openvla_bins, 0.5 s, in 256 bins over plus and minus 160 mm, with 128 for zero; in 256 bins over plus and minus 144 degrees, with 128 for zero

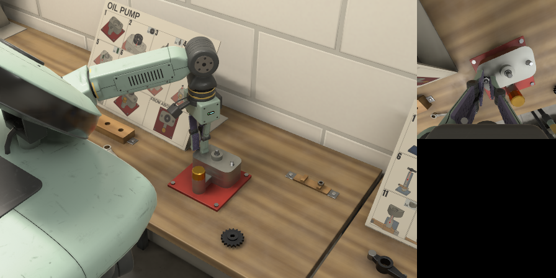R -16 14 1336, 0 79 62, 50 53 -68, 11. Base. Camera 914, 0 -79 -62

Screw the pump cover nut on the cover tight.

128 128 128 128 130 130 55 128 128 128
